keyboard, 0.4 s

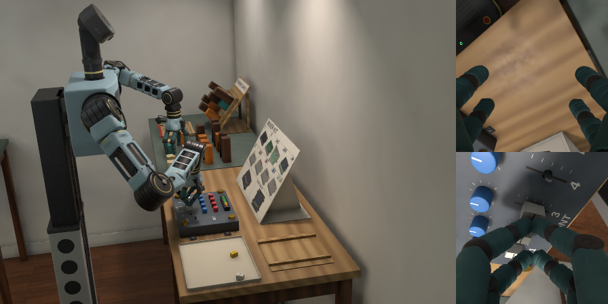R -185 820 1787, -19 94 28, -85 -2 -52, 0, tips 18 -6 132, 19 7 132, -19 8 131, -19 -6 132. L -252 746 2149, 0 100 0, 44 0 90, 80, tips 19 48 131, 19 -48 131, -19 -47 131, -19 47 131. Base. Camera 902, -2 34 94, 100 4 0

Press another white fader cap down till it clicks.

R> a1 f8 s1 thumb 1 11 -6 index 0 -15 -9 middle 0 -16 -8 ring 0 16 -8
